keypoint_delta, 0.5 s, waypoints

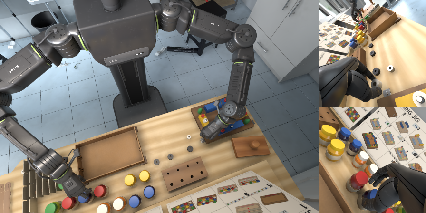R -316 771 12, 1 100 0, 59 -1 -81, 34, tips 12 16 104, 20 62 105, 5 63 105, -9 34 56, -18 33 50. L 212 805 243, 0 100 -1, 82 1 57, 7, tips 13 -25 104, 13 -52 106, 6 -38 52, -9 -36 47, -18 -35 42. Base. Camera 845, -1 90 44, 100 1 0

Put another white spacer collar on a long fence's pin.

R501500500494500503500501496t500500500i500500500m500499500r500500499l500500500 L624475535492499500507499505t501486496i502513496m500500500r501501501l500501501 B500500500
